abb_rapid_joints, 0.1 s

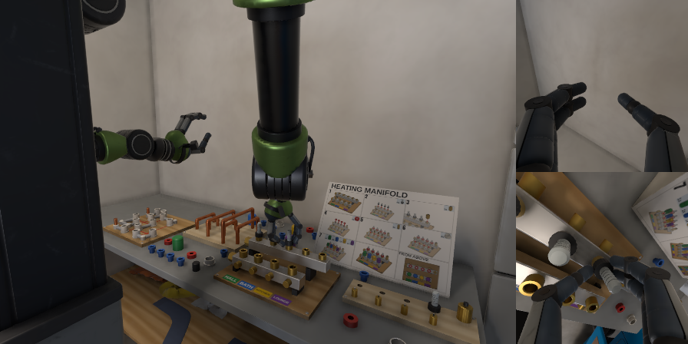R joints -26 21 67 21 -97 71, 543 -2 115, 21 -22 -95, 69 -66 31, 23, tips 0 -20 144, 12 19 146, -12 20 146. L joints 0 -50 142 1 -15 -2, 395 223 479, 89 0 47, 47 0 -89, 44, tips 0 31 145, 12 -30 147, -12 -30 147. Torso joints 840. Base. Camera -195 -395 481, 81 56 -17, 57 -82 0
T_ROB_R: MoveAbsJ [-25.5,21.2,67.4,20.5,-96.8,70.8], vmax, fine, tool0;
T_ROB_R: g_MoveTo 22.8;
T_ROB_R: Set_thumb [0.0,-20.3,143.9];
T_ROB_R: Set_index [11.5,19.1,145.6];
T_ROB_R: Set_middle [-11.5,20.0,146.4];
T_ROB_L: MoveAbsJ [0.4,-49.6,142.2,1.5,-14.8,-1.5], vmax, fine, tool0;
T_ROB_L: g_MoveTo 44.4;
T_ROB_L: Set_thumb [0.0,31.5,145.4];
T_ROB_L: Set_index [11.5,-30.0,146.7];
T_ROB_L: Set_middle [-11.5,-30.0,146.7];
Set_torso [839.9];
Set_base [0.0,0.0,0.0];

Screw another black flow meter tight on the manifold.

T_ROB_R: MoveAbsJ [-25.4,20.7,68.1,21.0,-95.7,72.2], vmax, fine, tool0;
T_ROB_R: g_MoveTo 28.4;
T_ROB_R: Set_thumb [0.0,-23.3,143.9];
T_ROB_R: Set_index [11.5,23.1,145.6];
T_ROB_R: Set_middle [-11.5,24.0,146.4];
T_ROB_L: MoveAbsJ [0.4,-49.7,142.2,1.6,-14.7,-1.6], vmax, fine, tool0;
T_ROB_L: g_MoveTo 44.5;
T_ROB_L: Set_thumb [0.0,31.7,145.4];
T_ROB_L: Set_index [11.5,-30.3,146.8];
T_ROB_L: Set_middle [-11.5,-30.3,146.8];
Set_base [-0.2,0.0,0.0];
